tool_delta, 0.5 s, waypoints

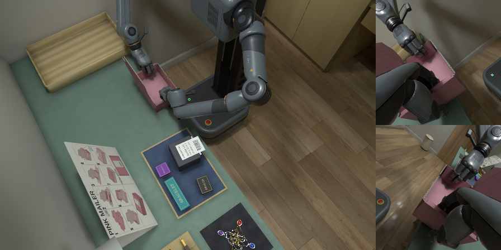R -226 1237 953, 0 100 -1, 55 -1 -84, 26, tips 16 26 123, 25 69 125, 6 69 125, -13 40 67. L -98 1238 753, 0 100 1, 54 1 -84, 26, tips 17 -26 123, 26 -69 125, 6 -69 125, -13 -40 67. Base. Camera 2063, -1 90 45, 100 1 0

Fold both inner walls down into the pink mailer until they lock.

R499491501501500501484t500500500i498482494m500483492r500500501 L500509502499500499485t500499500i498519494m500518493r500499500 B500500500
